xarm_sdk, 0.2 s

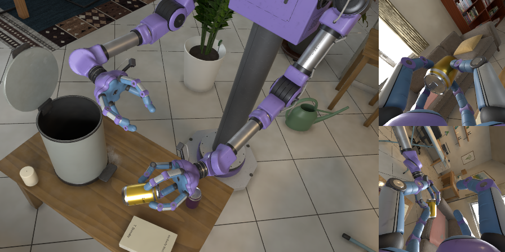R 741 -21 567, -3 98 -18, 95 9 29, 103, tips 0 -61 179, 61 0 179, 0 61 179, -61 0 179. L 841 141 402, 95 -31 1, -31 -95 9, 65, tips 0 42 178, 41 0 178, 0 -42 178, -42 0 179. Camera 1167 453 1279, -55 -35 -76, -67 73 14
right.set_servo_cartesian([741.0, -21.1, 567.2, 122.0, -69.8, 151.5])
right.set_gripper_position(447)
right.move_thumb(0.0, -61.2, 178.6)
right.move_index(61.2, 0.0, 178.5)
right.move_middle(0.0, 61.2, 178.5)
right.move_ring(-61.2, 0.0, 178.5)
left.set_servo_cartesian([841.3, 140.8, 401.6, 82.9, -84.9, 78.8])
left.set_gripper_position(284)
left.move_thumb(0.0, 42.5, 178.4)
left.move_index(41.0, 0.1, 178.3)
left.move_middle(-0.2, -42.5, 178.2)
left.move_ring(-41.9, -0.1, 178.8)

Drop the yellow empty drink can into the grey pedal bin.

right.set_servo_cartesian([740.9, -21.0, 567.3, 122.1, -69.8, 151.5])
right.set_gripper_position(450)
right.move_thumb(0.0, -61.3, 178.9)
right.move_index(61.6, 0.0, 178.6)
right.move_middle(0.0, 61.6, 178.6)
right.move_ring(-61.6, 0.0, 178.6)
left.set_servo_cartesian([827.4, 142.2, 422.7, 63.1, -78.9, 90.9])
left.set_gripper_position(219)
left.move_thumb(0.0, 32.9, 174.7)
left.move_index(28.4, 0.1, 174.0)
left.move_middle(0.0, -29.7, 174.0)
left.move_ring(-27.9, 0.8, 173.8)
